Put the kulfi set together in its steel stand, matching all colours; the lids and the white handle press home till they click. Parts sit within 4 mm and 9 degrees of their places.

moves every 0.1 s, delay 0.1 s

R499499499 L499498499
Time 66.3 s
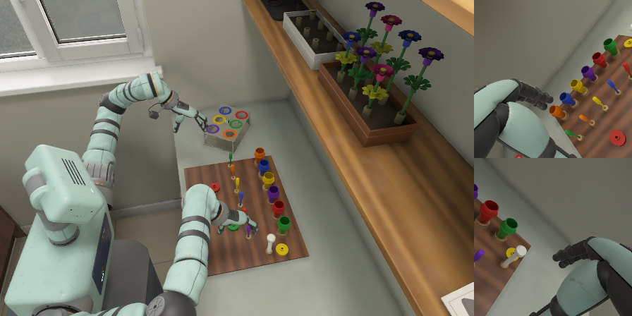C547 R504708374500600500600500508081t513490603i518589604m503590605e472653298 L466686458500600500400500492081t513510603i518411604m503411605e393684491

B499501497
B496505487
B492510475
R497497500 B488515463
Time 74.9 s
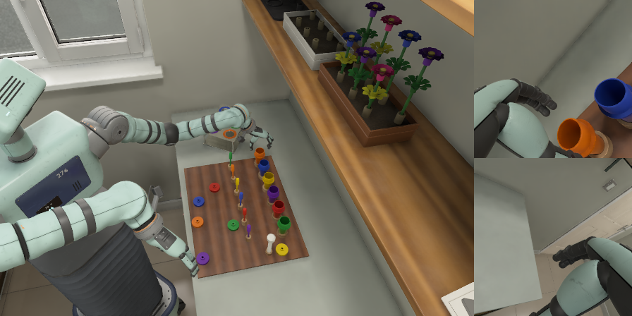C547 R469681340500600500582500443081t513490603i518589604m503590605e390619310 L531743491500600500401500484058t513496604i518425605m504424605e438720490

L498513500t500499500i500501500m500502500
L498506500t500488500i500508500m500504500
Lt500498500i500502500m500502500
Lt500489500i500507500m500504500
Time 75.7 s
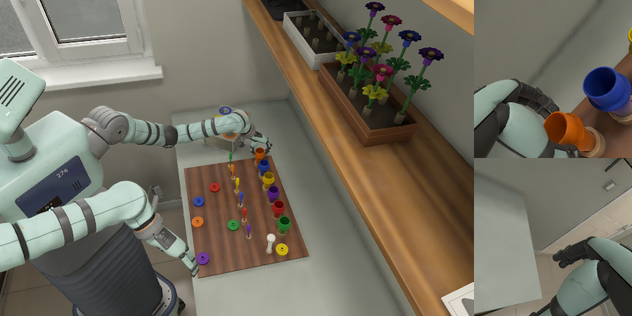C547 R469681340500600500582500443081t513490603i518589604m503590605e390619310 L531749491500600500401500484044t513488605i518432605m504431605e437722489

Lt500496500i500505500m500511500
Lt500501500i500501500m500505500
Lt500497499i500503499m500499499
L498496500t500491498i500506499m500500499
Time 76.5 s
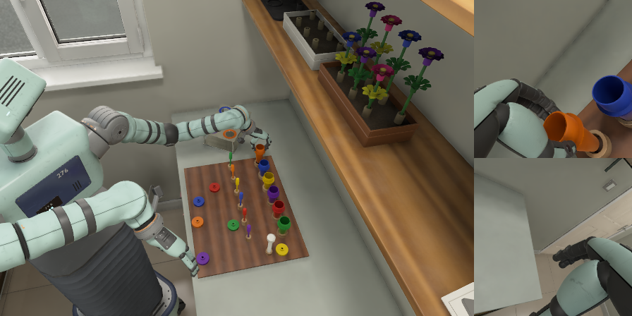C547 R469681340500600500582500443081t513490603i518589604m503590605e390619310 L531742491500600500401500483032t513483604i518439605m504439605e438721490

L475469521500494500500e490496511
L468474529500491500500
L465477532500490500500
L463479533500490501500
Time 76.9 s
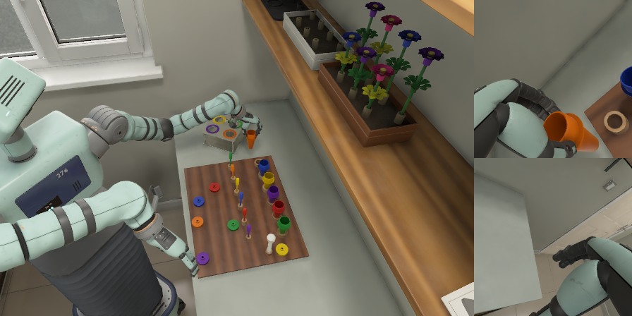C547 R469681340500600500582500443081t513490603i518589604m503590605e390619310 L520730502501600499404501473031t513483604i518440605m504439605e433719495

L463481534500489501500
L464484534500489501500
L468491529501491501500
L473499524501492500500e482504503
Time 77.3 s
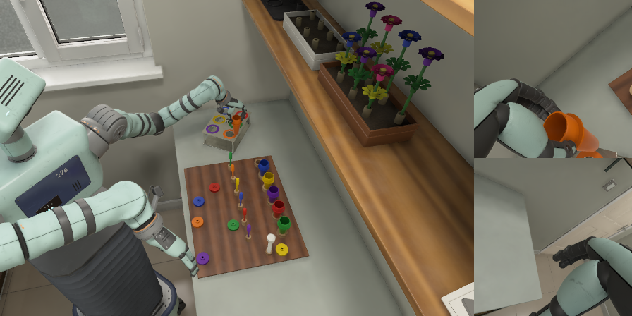C547 R469681340500600500582500443081t513490603i518589604m503590605e390619310 L505723517500600499409500458031t513483604i518440605m504439605e423717502

L483509515500495500500e487508497
L492515506e492509494
L497511501
hold
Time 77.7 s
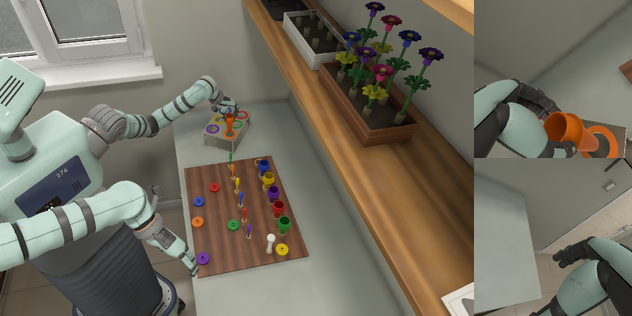C547 R469681340500600500582500443081t513490603i518589604m503590605e390619310 L500727522500600499412500453031t513483604i518440605m504439605e416720501

hold
hold
L498509500
L498522500501500499500
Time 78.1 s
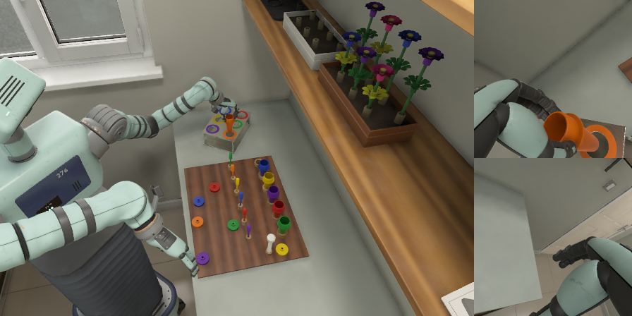C547 R469681340500600500582500443081t513490603i518589604m503590605e390619310 L500728522500600500412500453031t513483604i518440605m504439605e416721501

L498532500
L498536500
L498530499
L499520499
